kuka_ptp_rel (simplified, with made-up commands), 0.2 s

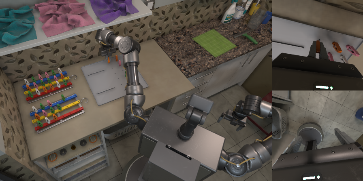R joints 113 40 -95 138 -84 19 -172, 387 -244 882, 0 0 -100, 0 -100 0, 110. L joints 122 27 110 66 69 40 -130, 457 686 908, 0 0 -100, 82 -57 0, 11. Torso joints 572. Base. Camera -390 67 1977, 53 23 -81, 47 -88 6

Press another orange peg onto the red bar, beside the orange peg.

R: PTP_REL {A1 -0.07, A2 -0.08, A3 -0.01, A4 0.10, A5 0.03, A6 -0.12, A7 0.17}
L: PTP_REL {A1 1.87, A2 -1.45, A3 -3.92, A4 8.38, A5 -1.18, A6 -2.39, A7 -2.76}
L: GRIP(0.0)
SET_torso({t1 0.9})
